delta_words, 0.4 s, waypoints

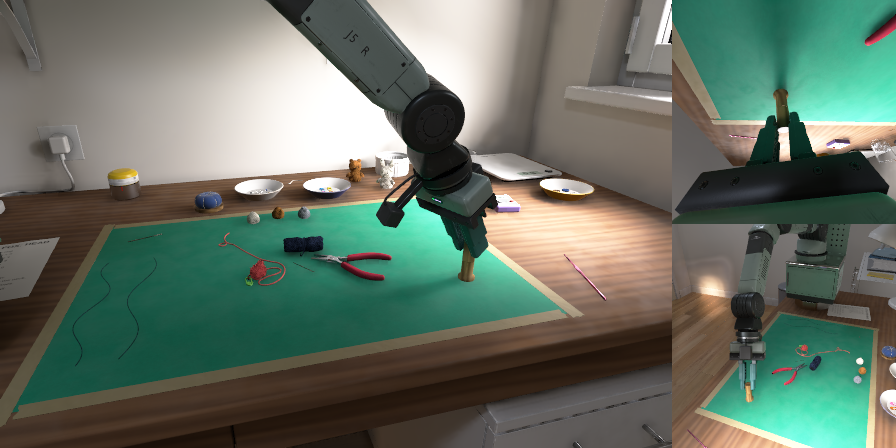R 189 268 552, 42 86 28, -56 0 83, 18. Camera 327, 0 40 92, 100 1 0

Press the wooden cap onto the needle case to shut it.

R left 2 up 6 near 1 tipaway 0 open 15
